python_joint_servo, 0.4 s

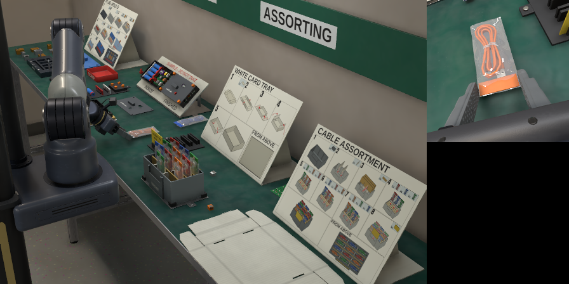R joints -69 72 76 -78 45 135, 402 454 23, 73 -2 -68, -2 -100 1, 55. Torso joints 581. Base. Camera -359 -1503 1000, 45 78 -44, 86 -51 0
arm.servo_j([-1.200, 1.258, 1.324, -1.357, 0.784, 2.351])
arm.gripper.move(0.055)
torso.move(0.581)
base.move(0.000, 0.000, 0.000)

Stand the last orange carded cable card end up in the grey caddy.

arm.servo_j([-1.149, 1.003, 1.434, -0.949, 0.685, 1.911])
arm.gripper.move(0.053)
